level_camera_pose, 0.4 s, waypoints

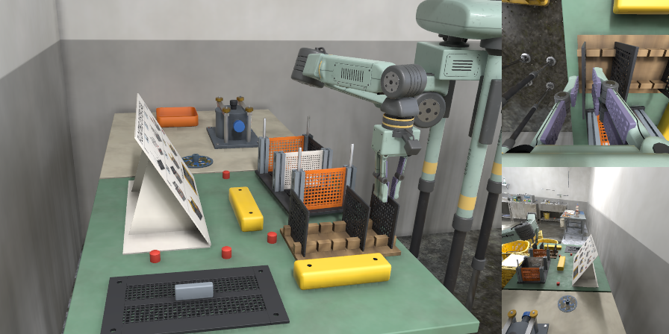R 317 418 977, 0 100 0, -98 0 -20, 20. Base. Camera 549, 1 35 94, 100 -2 0
R579604494500600500402500480020 B500500500

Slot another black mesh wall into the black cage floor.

R579610494 B500501500
